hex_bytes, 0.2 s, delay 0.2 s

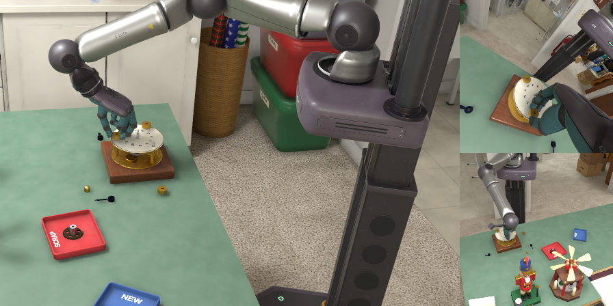R -188 879 1427, 0 100 1, 99 0 14, 13, tips 14 34 124, 25 60 125, 7 63 126, -10 43 56, -22 42 50. Base. Camera 977, 6 54 84, 99 -11 0

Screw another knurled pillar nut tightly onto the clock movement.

8118028037FA818D68FF9800800800800800800800800800800800800800800800800800800
